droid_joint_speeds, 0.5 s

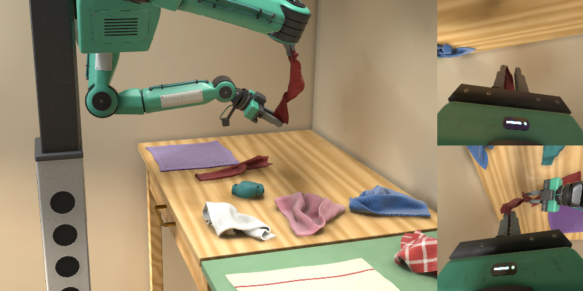R joints 72 -2 -75 80 55 -107 172, 596 102 533, 21 -15 -97, -97 13 -23, 3. L joints -10 -10 -11 106 -16 -40 167, 563 111 312, 84 -7 -53, 24 94 26, 21. Torso joints 885. Base. Camera -136 -1748 846, 25 92 -30, 97 -26 0

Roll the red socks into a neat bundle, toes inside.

[0.00, 0.00, 0.00, 0.00, 0.00, 0.00, 0.00, 0.97, 0.00, 0.00, 0.00, 0.00, 0.00, 0.00, 0.00, 0.81, 0.000, 0.000, 0.000, 0.000]
